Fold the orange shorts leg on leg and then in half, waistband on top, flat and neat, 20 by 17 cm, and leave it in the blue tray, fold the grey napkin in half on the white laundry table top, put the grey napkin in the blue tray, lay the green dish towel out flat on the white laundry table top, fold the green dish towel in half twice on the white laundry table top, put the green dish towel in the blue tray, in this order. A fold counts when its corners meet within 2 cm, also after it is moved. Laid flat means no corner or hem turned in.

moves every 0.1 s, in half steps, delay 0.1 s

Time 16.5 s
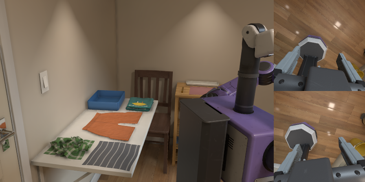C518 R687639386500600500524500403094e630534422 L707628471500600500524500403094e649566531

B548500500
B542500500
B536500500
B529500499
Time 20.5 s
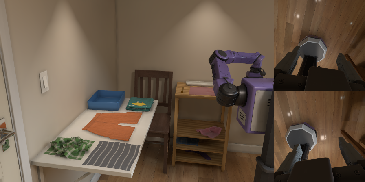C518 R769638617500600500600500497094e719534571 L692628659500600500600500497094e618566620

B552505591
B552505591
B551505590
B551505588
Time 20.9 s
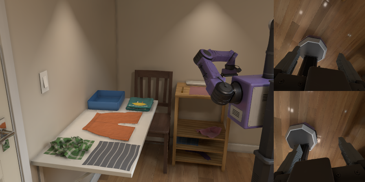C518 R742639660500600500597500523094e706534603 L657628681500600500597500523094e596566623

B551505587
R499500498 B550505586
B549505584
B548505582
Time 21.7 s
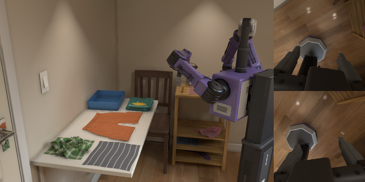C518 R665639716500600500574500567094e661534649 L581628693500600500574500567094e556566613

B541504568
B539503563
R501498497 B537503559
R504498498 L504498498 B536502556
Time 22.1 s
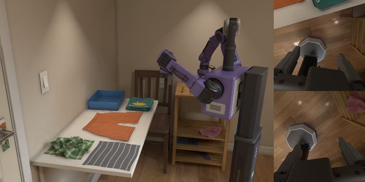C518 R626639727500600500558500582094e637534660 L549628686500600500558500582094e541566603

B534502553
B532502549
B529502547
B527501542
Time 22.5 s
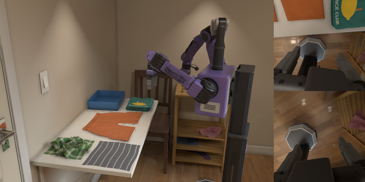C518 R597638730500600500545500589094e615534666 L527628678500600500545500590094e531566593

L502498499 B525501538
B523501535
R503500501 B521501532
B518501528
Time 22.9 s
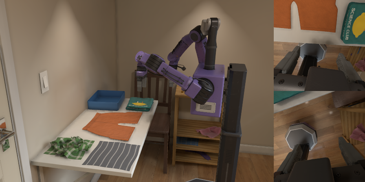C518 R568638728500600500531500595094e598534667 L507628666500600500531500595094e524566584

B516501525
L503500501 B513501522
B511500518
R503500501 B508500513
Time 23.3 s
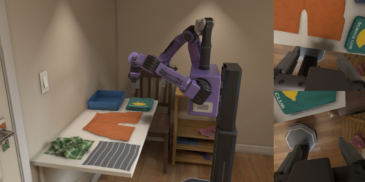C518 R553638725500600500523500597094e588534667 L496628659500600500523500597094e520566578

L501498502 B506500510
B503500507
hold
hold
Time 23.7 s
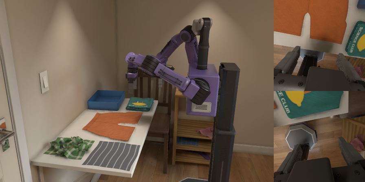C518 R547639724500600500520500598094e584533667 L493628656500600500520500598094e519566577

B500500500
B506500500
B518500500
B534500498
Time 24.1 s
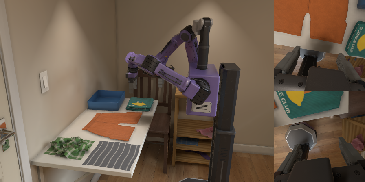C518 R547638724500600500520500598094e583533667 L493628656500600500520500598094e518566577

B547499493
B557499492
B562499494
B562499496
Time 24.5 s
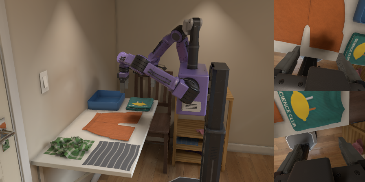C518 R529638727500600500520500598094e566533671 L475628659500600500520500598094e502566580

B558499496
B550499497
B538499498
B522499498
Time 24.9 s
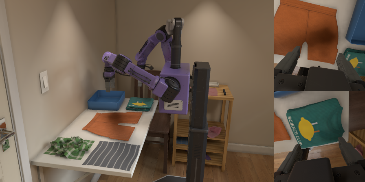C518 R506639732500600500520500598094e543533676 L451628665500600500520500598094e478566585

hold
hold
hold
hold
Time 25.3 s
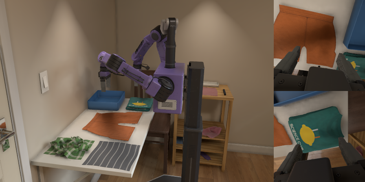C518 R502639734500600500521500598094e538534677 L447628667500600500521500598094e472566587

hold
hold
hold
hold
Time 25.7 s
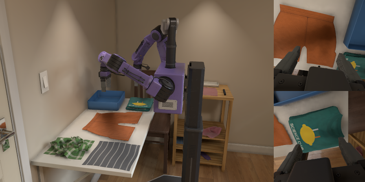C518 R501639734500600500521500598094e538533677 L446628666500600500521500598094e472566587

hold
hold
hold
hold
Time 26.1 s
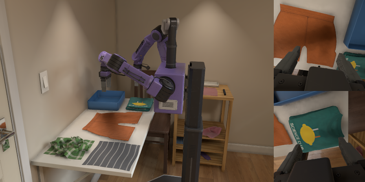C518 R501638734500600500521500598094e538533677 L447628666500600500521500598094e472566586

B500500500
R502492499e500492500 L502492499e500492500
R500478500e500478500 L500478500e500478500
R500462500e500462500 L500462500e500462500
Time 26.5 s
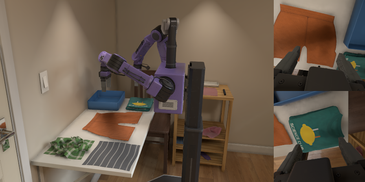C518 R501638734500600500521500598094e538533677 L447628666500600500521500598094e472566586

R500456500e498456501 L500456500e500456500
R500464500e498462501 L502464499e500464500
hold
hold
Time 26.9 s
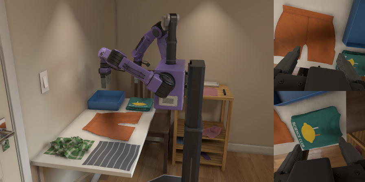C518 R501632734500600500521500598094e538527677 L447621666500600500521500598094e472559586

L498500501
hold
hold
hold
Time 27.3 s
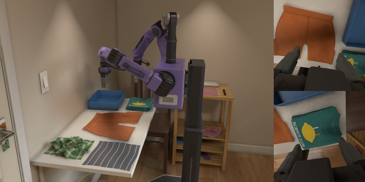C518 R501631734500600500521500598094e537526677 L447621666500600500521500598094e472558586

R473514501502500508500 L511512478499500498500
R445528499504500516500 L522524457499500498495
R423540500504500520500 L531536439500500496500
R417540496505500522495 L534538435500500496500
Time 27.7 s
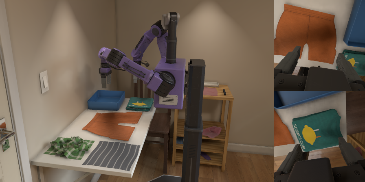C518 R498633734497600501521500598094e536526679 L448622663501600499521500598089e472558583

R411534477504500520500 L535538434499500494500
R409528455505500518494 L536538436497500495495
R404524438503500514500e477510499 L536538436499500494500
R405522430502500512496e476510501 L535538434
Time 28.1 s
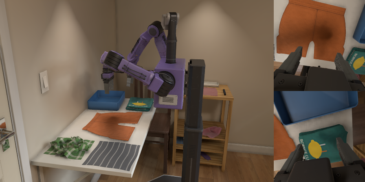C518 R483639731485599503521500598084e531527683 L454629652503600499521500598084e470560572

R401522428502500512500e476510510 L534538435499500494500
R404522429503500514495e471514506 L534538437497500495496
R404522429503500514500e468518503 L534538437497500495500
R404522429502500512495e463522499 L534536437498500496497
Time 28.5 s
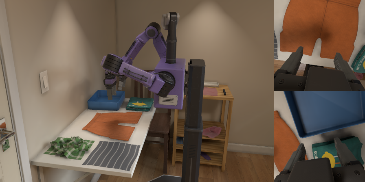C518 R467643719479598505521499598075e527529683 L460635641506600499520500598080e470562561

R403520427502500512500e459526499 L535536434500500496500
R407520431502500512500e460526501 L533536438500500496500
R434514451e473516517 L522526457
Re486504534 L514514479498500496500
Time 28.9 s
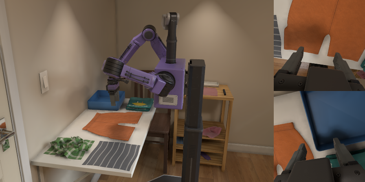C518 R451647707472596507521499598070e520534683 L466642630508600499521499598077e472564551

Re500494547
R498498501499500503500e504492550
Re505494549
Re505496547
